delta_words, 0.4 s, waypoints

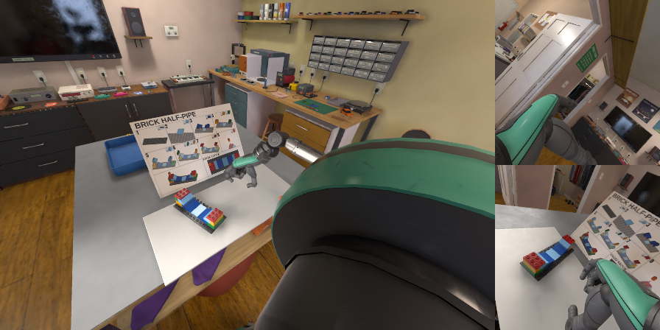R -10 457 462, -7 98 -18, -94 -1 34, 33, tips 15 14 109, 15 80 110, 6 44 74, -10 41 66, -21 40 59. L -484 128 -273, -31 2 95, 93 22 30, 96, tips 15 12 123, 21 -106 124, 4 -106 125, -13 -107 122, -28 -104 102. Base. Head -51 36. Camera 554, 2 62 79, 100 -4 0

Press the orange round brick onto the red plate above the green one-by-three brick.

R right 15 away 1 tipnear 1 cw 6 open 1t500500500i500500500m500500500r500500500l500500500 L right 0 B500500500
